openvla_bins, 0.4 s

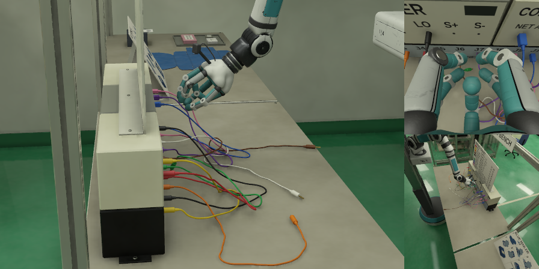R -41 -90 1692, -75 65 13, 44 34 83, 28, tips 0 -24 147, 23 -8 147, 12 16 146, 13 -17 93, -20 -6 147. Base. Camera 716, 0 -94 -35

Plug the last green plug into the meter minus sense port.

178 152 116 129 136 120 45 128 128 128 128 128 128 128 128 128 128 128 128 128 128 128 128 128 128
